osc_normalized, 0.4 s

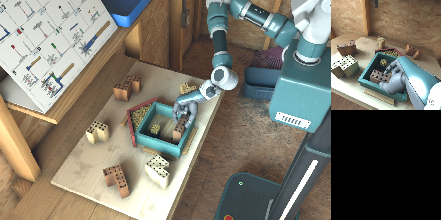R 379 166 116, 0 46 -89, 100 2 1, 12, tips 15 28 124, 15 66 125, 6 45 63, -10 42 56, -22 41 51. Base. Camera 116 899 1077, 27 -60 -75, -92 -40 -1

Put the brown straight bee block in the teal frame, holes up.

[-0.003, 0.001, -0.106, 0.000, 0.000, 0.000, 1.00, 0.000, 0.000, 0.000, 0.000, 0.000, 0.000, 0.000, 0.000, 0.000, 0.000, 0.000, 0.000, 0.000, 0.000, 0.000, 0.000, 0.000, 0.000]
